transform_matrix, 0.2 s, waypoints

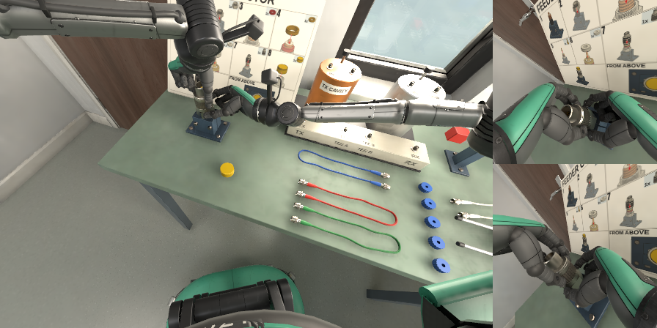R 582 3 76, 1 94 -35, 100 -1 1, 21, tips 17 23 124, 17 74 125, 6 45 62, -10 43 56, -22 42 50. L 586 11 111, 0 0 -100, -94 -34 0, 37, tips 17 -18 124, 24 -70 126, 6 -70 125, -10 -40 59, -21 -40 54. Base. Camera 182 -15 420, 52 -13 -84, -17 -98 4
right matrix: -0.004 1.000 0.012 0.582 0.348 -0.010 0.937 0.003 0.937 0.008 -0.348 0.076; gripper: 0.021; thumb: 0.017 0.023 0.124; index: 0.017 0.074 0.125; middle: 0.006 0.045 0.062; ring: -0.010 0.043 0.056; little: -0.022 0.042 0.050
left matrix: 0.339 -0.941 0.000 0.586 -0.941 -0.339 0.002 0.011 -0.002 -0.001 -1.000 0.111; gripper: 0.037; thumb: 0.017 -0.018 0.124; index: 0.024 -0.070 0.126; middle: 0.006 -0.070 0.125; ring: -0.010 -0.040 0.059; little: -0.021 -0.040 0.054
base: 0.000 0.000 0.000

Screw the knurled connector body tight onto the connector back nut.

right matrix: -0.004 1.000 0.012 0.583 0.349 -0.010 0.937 0.003 0.937 0.008 -0.348 0.077; gripper: 0.006; thumb: 0.022 0.060 0.110; index: 0.020 0.041 0.114; middle: 0.006 0.044 0.063; little: -0.021 0.041 0.051
left matrix: -0.125 -0.992 -0.003 0.585 -0.992 0.125 -0.006 0.012 0.006 0.002 -1.000 0.112; gripper: 0.022; thumb: 0.018 -0.046 0.117; index: 0.022 -0.055 0.121; middle: 0.006 -0.060 0.121; ring: -0.010 -0.041 0.057; little: -0.021 -0.041 0.052
